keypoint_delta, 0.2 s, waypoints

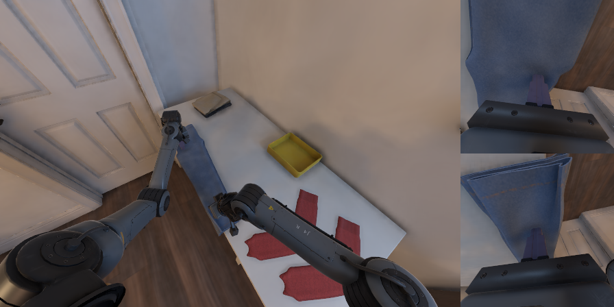R -59 653 231, -34 88 33, -81 -10 -58, 0. L -269 657 562, -3 100 5, -84 0 -54, 0. Base. Head 40 52. Camera 675, 0 79 62, 100 0 0

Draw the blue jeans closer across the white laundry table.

R496501497496500498497500498 L491502494500500500500500500 E499500
